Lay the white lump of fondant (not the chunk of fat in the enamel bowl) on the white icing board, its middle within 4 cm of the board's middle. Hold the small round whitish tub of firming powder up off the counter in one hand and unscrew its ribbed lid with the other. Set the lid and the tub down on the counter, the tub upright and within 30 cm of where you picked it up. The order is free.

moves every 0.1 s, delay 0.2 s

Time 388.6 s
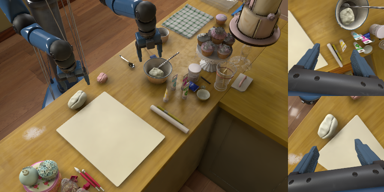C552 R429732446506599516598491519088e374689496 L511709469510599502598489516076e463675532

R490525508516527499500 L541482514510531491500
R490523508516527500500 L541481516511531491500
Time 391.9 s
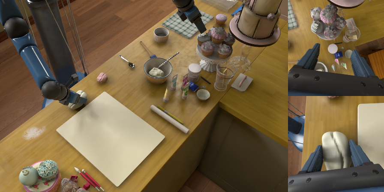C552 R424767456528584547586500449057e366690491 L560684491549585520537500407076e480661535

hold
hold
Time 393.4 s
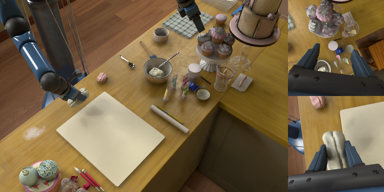C552 R430753449530588537574503433044e366690492 L559684491546588512525500403076e481663537

R524477470496524504500
R524476471497525502500
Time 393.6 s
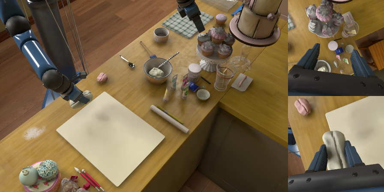C552 R435749442533590529560504420044e369687490 L559684491546588512526500403076e481662537

R523475472497525500500
R523473472497524499500
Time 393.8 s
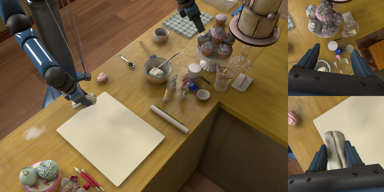C552 R442743434536592518540503408044e373681487 L559684491546588512526500403076e481662537

R524471472497524499500
R524470473497525497497
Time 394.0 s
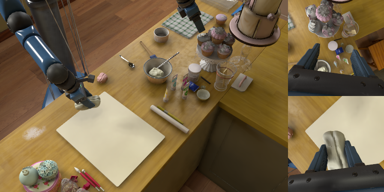C552 R446739429538592512527501404044e374679486 L559684491546588512526500403076e481662537

R524468474498525496500
R523466475498524495500
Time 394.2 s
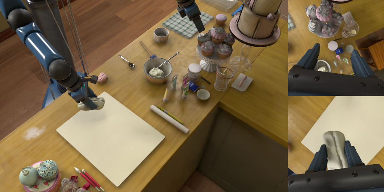C552 R453731421541591500504498400043e378673484 L559684491546588512526500403076e481662537

R523463476498524493500
R522464478499523492500
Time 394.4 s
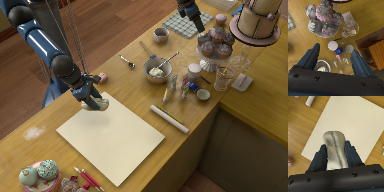C552 R458723416544589491485497401042e381668482 L559684491546588512526500403076e481662537

R518468482499518492500
R513475487499513494500
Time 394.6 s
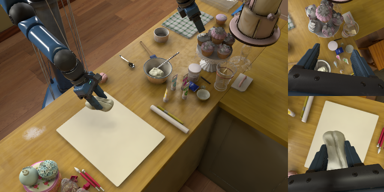C552 R462718412546587484472498404042e382666482 L559684491546588512526500403076e481662537

R507486493500507497500
R502495498500503499497
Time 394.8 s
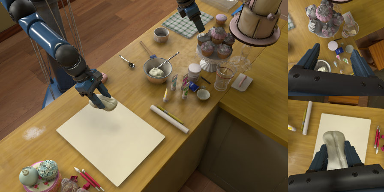C552 R466710408549584477458500409042e385661481 L559684491546588512526500403076e481662537

hold
hold
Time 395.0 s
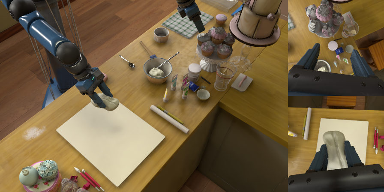C552 R467709407549584476456500410042e385660481 L559684491546588512526500403076e481662537

hold
hold
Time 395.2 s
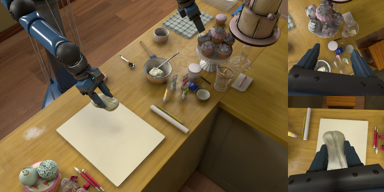C552 R467709407549584476456500410040e385660481 L559684491546588512526500403076e481662537

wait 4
R500498501500500500497
hold
hold
R499499500
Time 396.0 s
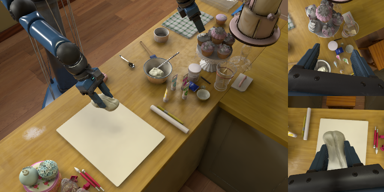C552 R467709407549584476456500410040e385660481 L559684491546588512526500403076e481662537

hold
hold
